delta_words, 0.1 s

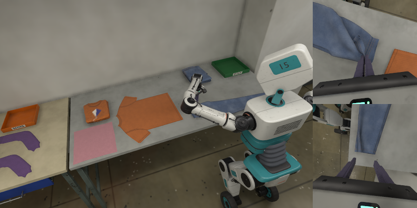R 911 1013 1269, 0 100 0, -30 0 95, 71. L 230 1074 1147, 0 100 0, -76 0 -65, 4. Base. Camera 1936, -5 67 74, 100 8 0

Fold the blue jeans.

R right 0 tipaway 0 L left 3 near 3 cw 5 close 4 B500500500
